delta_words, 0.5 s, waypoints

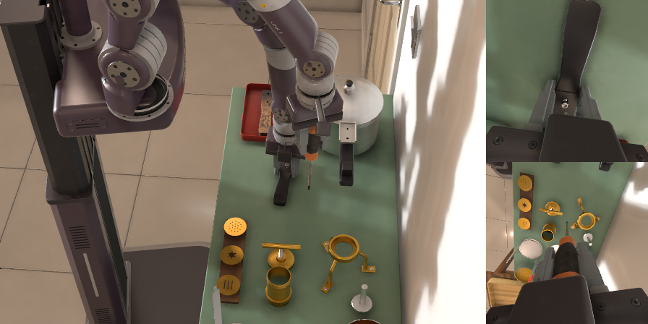R 106 1156 1031, 0 100 0, 96 0 29, 30. L 72 1517 1270, -1 100 0, -98 -1 20, 32. Base. Camera 1534, -2 76 65, 100 2 0

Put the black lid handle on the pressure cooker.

R right 0 close 9 L right 2 up 46 close 32 B500500500
